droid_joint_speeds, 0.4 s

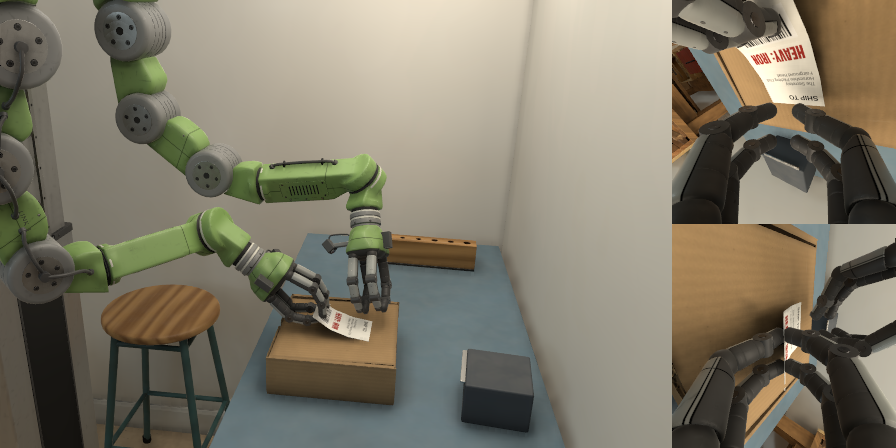R joints -48 -18 19 92 -26 -70 78, 485 26 109, 82 1 -57, 57 1 82, 0, tips 18 -5 145, 18 6 146, -18 6 146, -18 -5 145. L joints -3 6 35 57 66 -104 -68, 581 36 125, 15 -55 -82, 29 82 -49, 14, tips 19 15 147, 18 -15 147, -18 -15 147, -18 15 147. Torso joints 810. Base. Camera 640 -1012 670, -12 93 -35, 99 13 3

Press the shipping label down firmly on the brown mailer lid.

[-0.02, 0.00, -0.02, -0.02, -0.04, 0.03, 0.05, 1.00, 0.000, 0.000, 0.000, 0.000, 0.000, 0.000, 0.000, 0.000, 0.000, 0.000, 0.000, 0.000, -0.08, 0.00, -0.02, -0.01, -0.06, 0.09, 0.01, 0.89, 0.000, 0.000, 0.000, 0.000, 0.000, 0.000, 0.000, 0.000, 0.000, 0.000, 0.000, 0.000, 0.000, 0.000, 0.000, 0.000]
